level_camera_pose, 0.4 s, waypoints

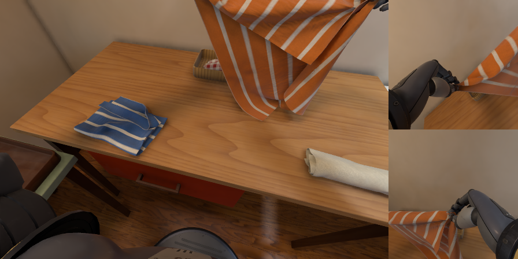R 366 96 420, -68 59 44, 32 -29 90, 0, tips 13 43 122, 19 55 126, 4 58 126, -13 50 122, -27 51 109. L -2 95 513, 16 94 30, -46 34 -82, 0, tips 15 -41 125, 22 -52 126, 3 -50 126, -13 -47 122, -28 -49 109. Base. Head 15 52. Camera 1288, 0 79 62, 100 0 0
R592524355432559544532471590000t500500500i500500500m500500500r500500500l500500500 L500524378516594530454534418000t500500500i500500500m500500500r500500500l500500500 B500500500 E500500

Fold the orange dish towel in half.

Rt505521490i501484494m500490496 Lt504470485i497520491m501508495
